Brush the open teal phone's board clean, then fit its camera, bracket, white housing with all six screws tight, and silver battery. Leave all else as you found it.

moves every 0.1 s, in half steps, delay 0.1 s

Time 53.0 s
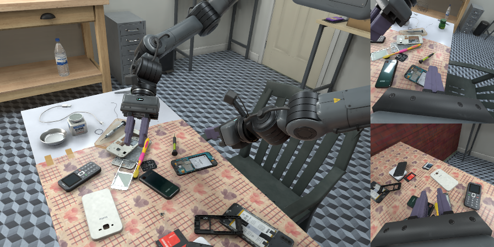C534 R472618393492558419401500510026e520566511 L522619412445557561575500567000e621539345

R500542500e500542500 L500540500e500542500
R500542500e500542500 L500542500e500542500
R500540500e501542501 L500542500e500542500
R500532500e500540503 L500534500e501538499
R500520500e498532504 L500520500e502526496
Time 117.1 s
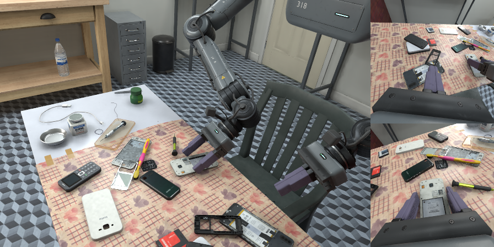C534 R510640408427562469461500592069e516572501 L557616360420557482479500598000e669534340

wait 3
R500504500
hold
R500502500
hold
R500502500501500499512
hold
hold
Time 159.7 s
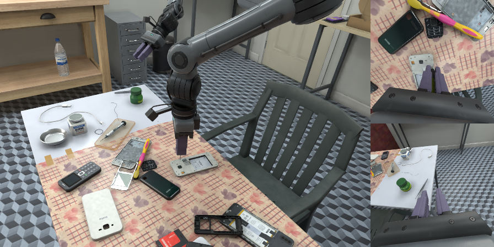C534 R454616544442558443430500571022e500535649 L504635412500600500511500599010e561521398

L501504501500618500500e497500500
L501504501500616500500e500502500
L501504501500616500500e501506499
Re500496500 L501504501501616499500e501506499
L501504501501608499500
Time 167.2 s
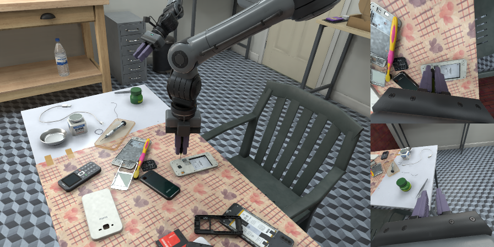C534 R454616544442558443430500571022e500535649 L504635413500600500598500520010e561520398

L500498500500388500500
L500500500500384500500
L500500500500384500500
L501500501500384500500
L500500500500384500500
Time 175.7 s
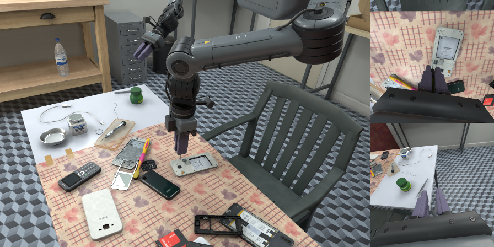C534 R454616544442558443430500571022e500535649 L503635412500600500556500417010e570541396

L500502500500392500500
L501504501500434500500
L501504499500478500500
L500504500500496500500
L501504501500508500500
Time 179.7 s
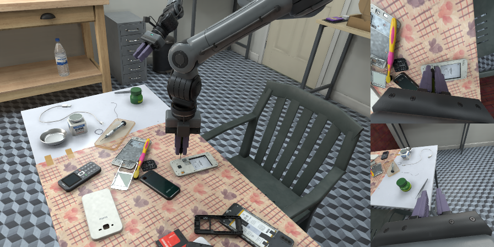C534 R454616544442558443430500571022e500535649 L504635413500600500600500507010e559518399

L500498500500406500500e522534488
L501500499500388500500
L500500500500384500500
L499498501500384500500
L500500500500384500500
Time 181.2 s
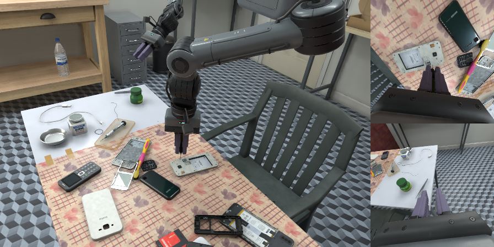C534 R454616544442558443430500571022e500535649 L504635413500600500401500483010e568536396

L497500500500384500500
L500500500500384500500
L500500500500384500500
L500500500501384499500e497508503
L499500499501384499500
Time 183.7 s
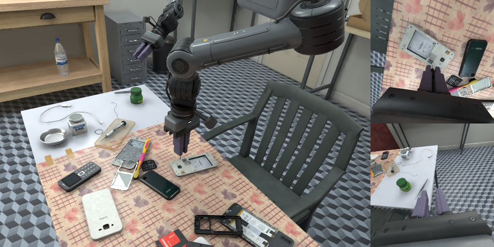C534 R454616543442557443430500571022e500535649 L503635413500600500415500447010e567535396

L507510504500620500500
L507510504500620500500
L506510503500618500500
L506510503500618500500e486478502
L506510503499618499500
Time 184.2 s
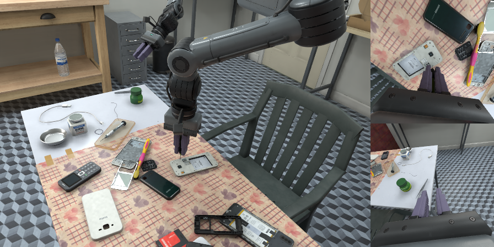C534 R454616543442557443430500571022e500535649 L503635413499600500410499543010e567532396

L506510503499618499500
L506510503500618500500
L506510500501620499500
L504510502501620499500e484480507
L504510502500618500500e480474508
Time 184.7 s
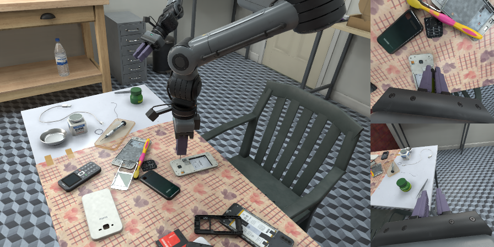C534 R453616543442557443430500571022e500535649 L504635413500600501511499599010e563524397

L504510502500616500500e487484507
L504510502500616500500e491498503
L504510502500618500500e493502501
L504510502500618500500
L504510502500610500500
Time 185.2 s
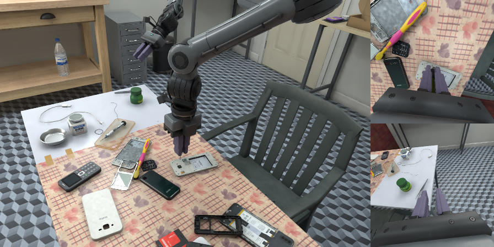C534 R454616543442557443430500571022e500535649 L503635413499600500594500534010e560520398

L504510502499568499500
L504510502499524499500
hold
hold
L501504501
L500500500
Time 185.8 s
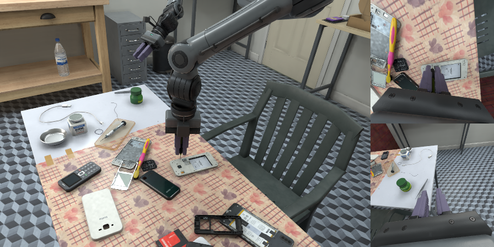C534 R453616544442557443430500571022e500535649 L503635413500600500600500504010e559518399

L500498500
L500496500500492500500
L500496500500454500500
L500498500500414500500e520532489
L500500500500396500500
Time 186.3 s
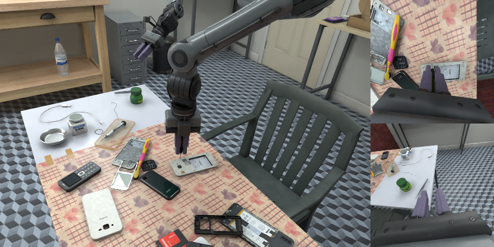C534 R454616544442558443430500571022e500535649 L503635413500600500596500528010e561521398

L501500499500394500500
L500500500500394500500
L500500500500394500500
L501500501500394500500
L500500503500394500500
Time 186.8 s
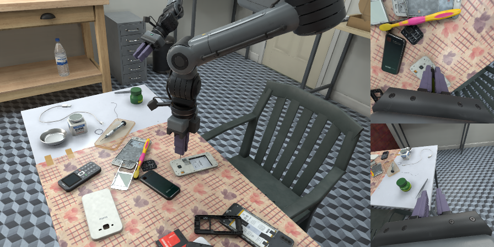C534 R454616544442558443430500571022e500535649 L504635413500600500526500597010e565528396

L499500501500394500500
L500500500500392500500e507516499
L500500500500392500500
L499502501500394500500
L500502500500394500500
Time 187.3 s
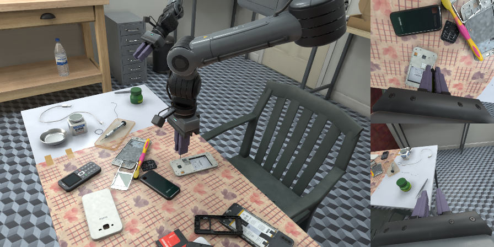C534 R454616544442558443430500571022e500535649 L504635413500600500438500579010e567532396

L500502500500400500500
L500504500500438500500e499506501
L499504501
L500504503500498500500
L501504501500506500500
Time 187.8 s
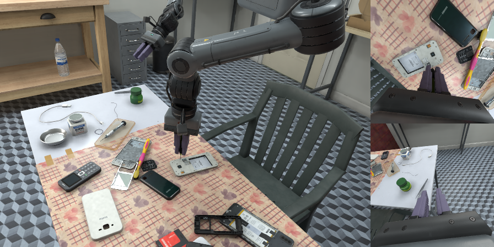C534 R454616544442558443430500571022e500535649 L503635413500600500403500522010e568535396

L504506502500544500500
L504506502500584500500
L504508502501600499500
L504508502500604497500
L504510502499604499500
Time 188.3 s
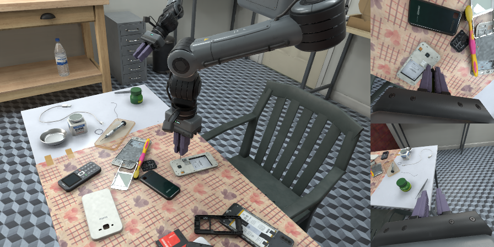C534 R454616544442557443430500571022e500535649 L504635413500600500433499574010e567533396

L504510502500604500500e490480501
L506510503500604500500
L506510503500604500500
L506512503501604499500
L504512502501604499500
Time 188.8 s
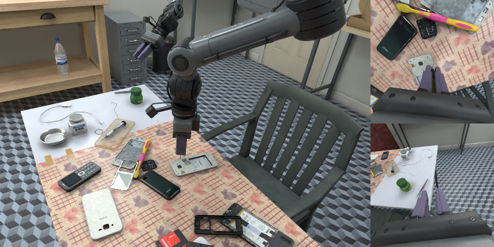C534 R453616543442557443430500571022e500535649 L504635413499600500524500597010e564527396

L504512502500604500500
L506512503500604500500e484478507
L506512503499604499500e481476509
L504512502499604499500
L504512502500606497500
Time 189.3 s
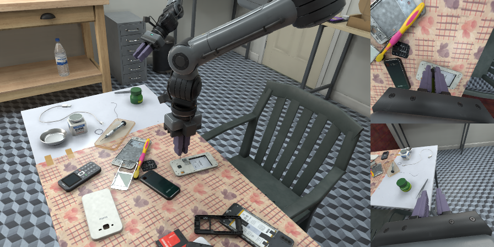C534 R453616543442557443430500571022e500535649 L503635413499600500590501543010e562522397

L506512503501598499500
L506510503500560500500
hold
hold
L506510503501502499500
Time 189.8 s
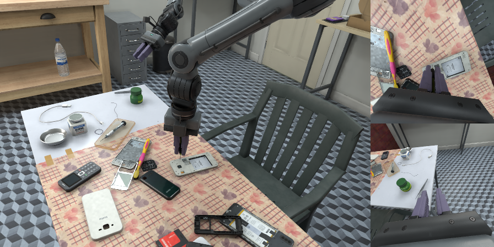C534 R454616544442558443430500571022e500535649 L503635413499600500598501479010e559518399

hold
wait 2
L504508502
L501502501
L501496501
L500484500500496500500
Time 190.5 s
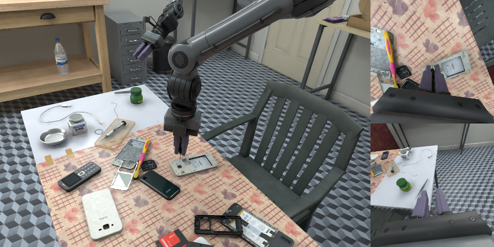C534 R454616544442558443430500571022e500535649 L503635413500600500598500478010e559518399

L496474496499488501500
L493478493500464506500
L492486491501438510500
L492494488500416514500
L489500485499404517500
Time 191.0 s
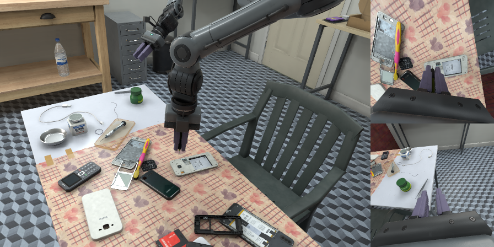C534 R454616544442558443430500571022e500535649 L502630411494600499599506514010e565519395

L489502485502400517500
L488500487504400519500e522518491
L488502487506400521500e520514492
L486502485511400523500e523520492
L488502484513400523500
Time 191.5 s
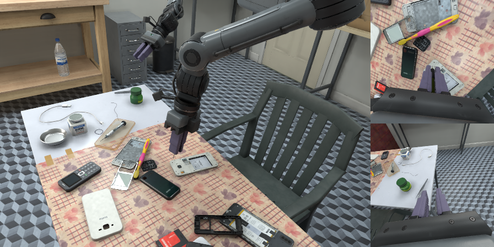C534 R454616544442558443430500571022e500535649 L499631407481598491543517588010e572524393

L488502487513402526500
L488502487516402529500
L486502488519404529500
L486502485522408529500
L486500485523412531500
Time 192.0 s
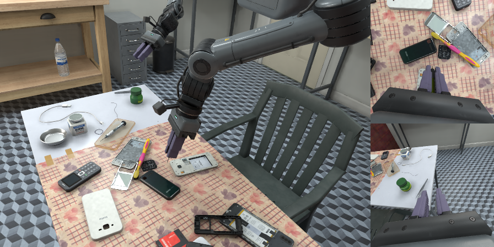C534 R454616544442558443430500571022e500535649 L495631403469593483451500587010e579532391

L488502487527412532500e524520497
L488502487530410535500e520516498
L486502485531410536500
L485502487533412538500
L486502485537414540500
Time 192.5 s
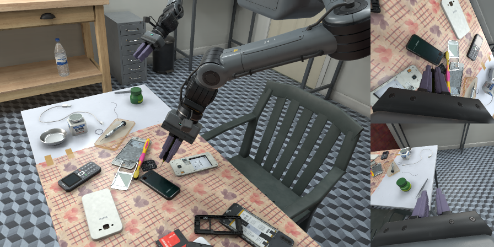C534 R454616544442558443430500571022e500535649 L491632399457587476410460516010e585538391

L486502485540414542500
L488502484541416544500
L486502485541418544500
L485502484544420544500e515522505
L485502484548422546500e515522505
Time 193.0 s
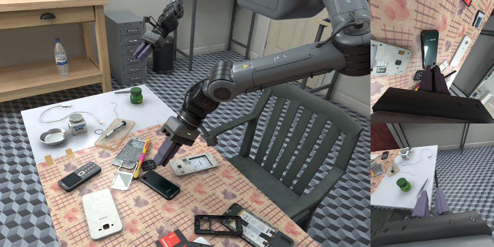C534 R454616544442558443430500571022e500535649 L487632395446578468453441434010e591545392

L485502484551424548500e520526506
L488504484552428550500e521528508
L489502485551430548500
L489502485546434547500
L489502491536450535500
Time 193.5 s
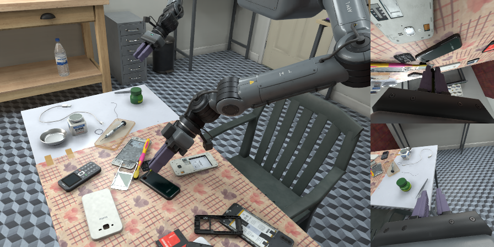C534 R454616544442558443430500571022e500535649 L484633391437568462533480408010e596553394

L493502496525468524500
L497500497512486513500
hold
L500500500500500500500
hold
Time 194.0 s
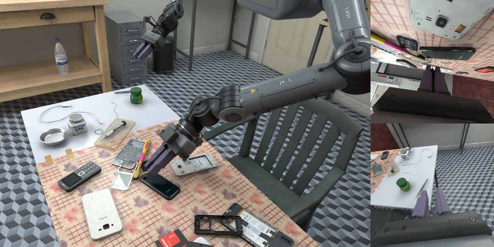C534 R454616544442558443430500571022e500535649 L483633390435564460553501415010e597556395

L500500503500500497500
L507498507506500489500
L514496512515500478500
L519494518521500467500e473480495
L525494524525500460500e451470494
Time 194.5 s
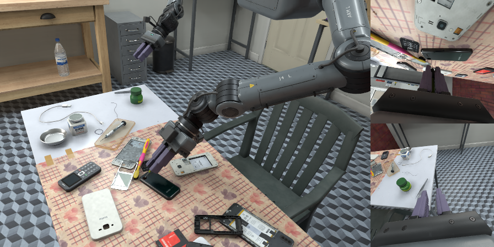C534 R454616544442558443430500571022e500535649 L484633391441571463553501415010e596555395

L527494524528500454500e432468498
L533498527535500443500e409474508
L533500527536500442500e397480519
L525504521530498450500e404486526
L515510513523498463500e418486527
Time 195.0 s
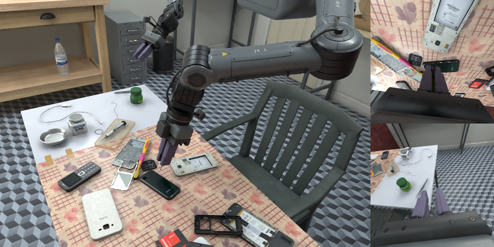C534 R454616544442557443430500571022e500535649 L492632398483598490553501415010e573547397

L508510509515500475500e441486522
L504506504508500485500e461490517
hold
L500500500501500499500
hold
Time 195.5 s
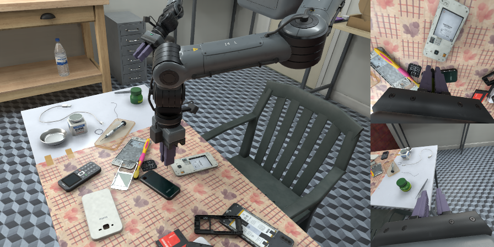C534 R454616544442558443430500571022e500535649 L494634400500600500554500416010e564545401

hold
L500506500
L500512500e497496500
L500514500e494494500
L500510500e494494500
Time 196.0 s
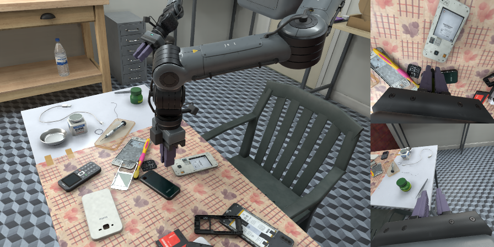C534 R454616544442558443430500571022e500535649 L494636400500600500554500416010e563545401

L499506501
L497502503
hold
L500498503
L500492503
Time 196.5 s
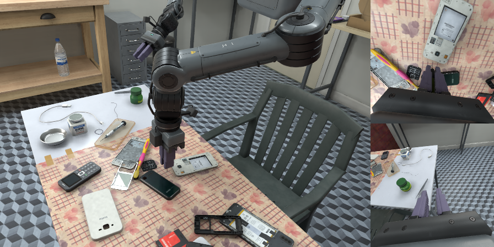C534 R454616544442558443430500571022e500535649 L494637401500600500554500416010e563544401

L501486499500498500500
L506482495500482500500e507484490
L515482489500460500500e512482486
L525486482500432500500
L530494480501412499500
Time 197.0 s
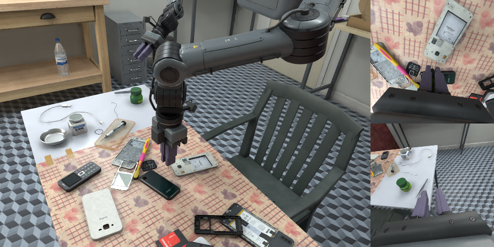C534 R454616544442558443430500571022e500535649 L496633399500600500571500430010e566542398

L529502481501420499500
L520504487500442500500
L510506493500468500500
L501508499500490500500
L500506500
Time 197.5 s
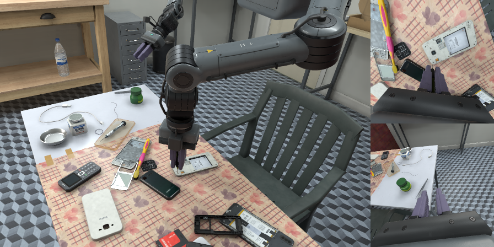C534 R454616544442558443430500571022e500535649 L501634395500600501597500477010e571544397

L500502500
hold
hold
L500502500
hold
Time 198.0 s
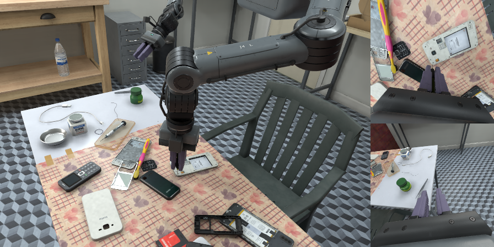C534 R454616544442558443430500571022e500535649 L501634395500600500597500477010e571544397

L503502506
L505502512
L505500512
L504500507
hold
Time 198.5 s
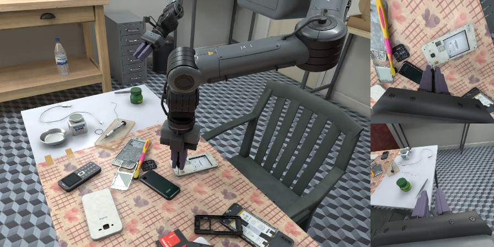C534 R454616544442558443430500571022e500535649 L502635397500600500597500477010e572545397

L501500501
hold
L500500500
hold
L499500499
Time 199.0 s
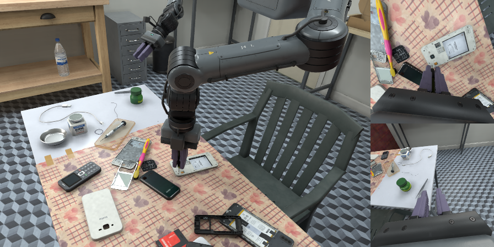C534 R454616544442558443430500571022e500535649 L502635398500600500597500477010e572545397

hold
L500500497
L500500497
hold
L499502499
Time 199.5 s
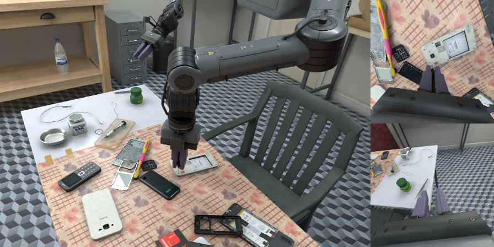C534 R454616544442558443430500571022e500535649 L502635397500600500597500477010e572545397

hold
hold
hold
L500496500
L500492500
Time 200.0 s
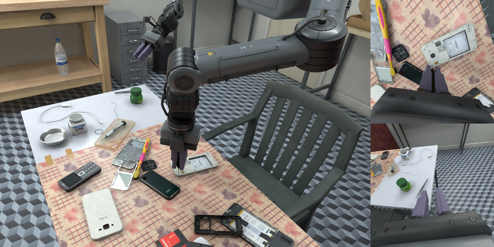C534 R454616544442558443430500571022e500535649 L502635397500600500597500477010e571545397

hold
hold
L500502500
L500504500
L500504500
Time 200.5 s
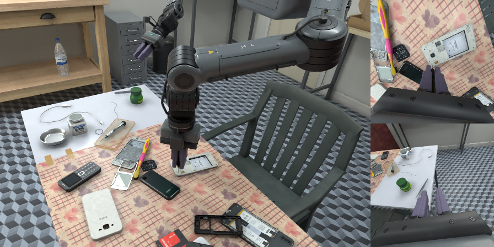C534 R454616544442558443430500571022e500535649 L502634397500600500597500477010e571545397

L500504500
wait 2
L500500500
L500496500
L497496494
L495500488
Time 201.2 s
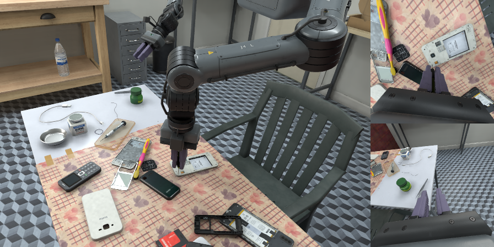C534 R454616544442558443430500571022e500535649 L502634397500600500597500477010e571544397

L496502490
L500504497
L503502506
L505500512
L505500512
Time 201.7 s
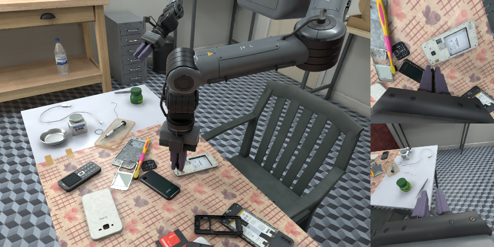C534 R454616544442558443430500571022e500535649 L502635396500600500597500477010e571545397

hold
L501500504
hold
hold
hold
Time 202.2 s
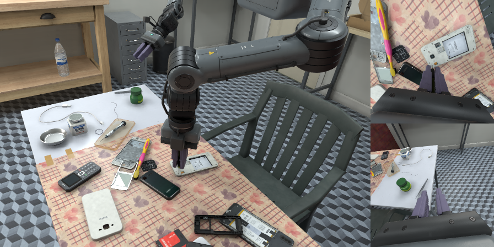C534 R454616544442558443430500571022e500535649 L502635398500600500597500477010e572545397

hold
L499500499
hold
L499500499
L499500496
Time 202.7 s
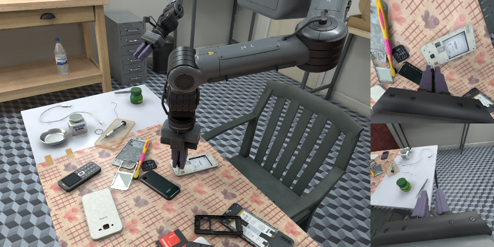C534 R454616544442558443430500571022e500535649 L502635398500600500597500477010e572545397

hold
hold
L500502500
hold
hold
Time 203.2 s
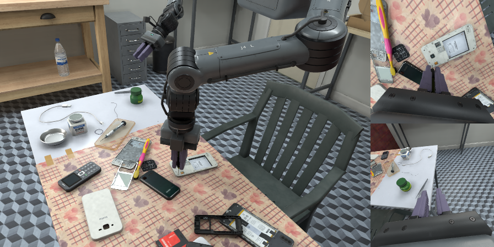C534 R454616544442558443430500571022e500535649 L502635397500600500597500477010e572545397

L500496500
L500494500
hold
hold
hold
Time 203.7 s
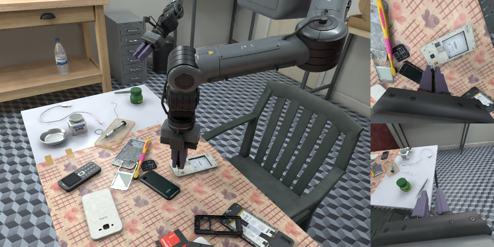C534 R454616544442558443430500571022e500535649 L502634397500600500597500477010e572545397

L500502500
L500504500
L500504500
hold
L501504501
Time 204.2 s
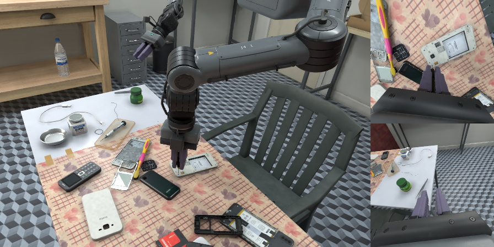C534 R454616544442558443430500571022e500535649 L502635397500600500597500477010e571545397

hold
hold
hold
L500500500
L499498499
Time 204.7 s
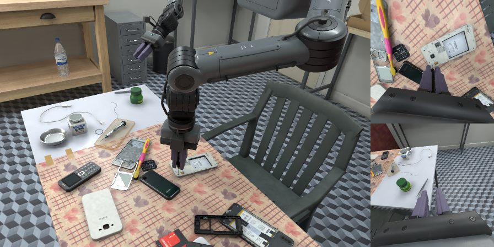C534 R454616544442558443430500571022e500535649 L502635397500600500597500477010e572545397

L496498493
L495498486
L495502488
L499504496
L503502506e500494497
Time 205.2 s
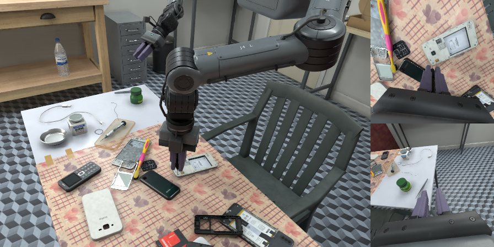C534 R454616544442558443430500571022e500535649 L501635395500600500597500477010e571545397

L505500512
L504500510
L504500507
L501500504
hold
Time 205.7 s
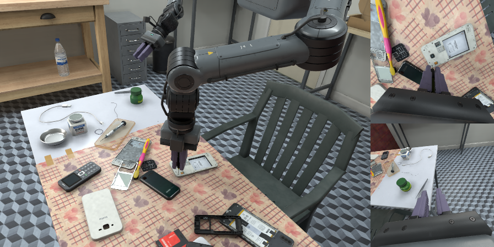C534 R454616544442558443430500571022e500535649 L502635397500600500597500477010e571544397

hold
hold
hold
L499498499
hold
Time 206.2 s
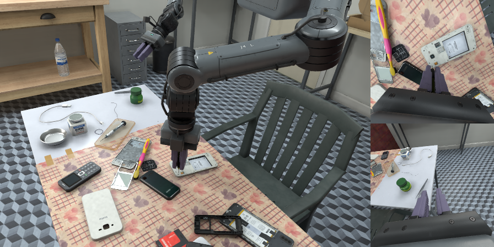C534 R454616544442558443430500571022e500535649 L502635397500600500597500477010e571544397

L499500499
L500502497
hold
hold
L500502500
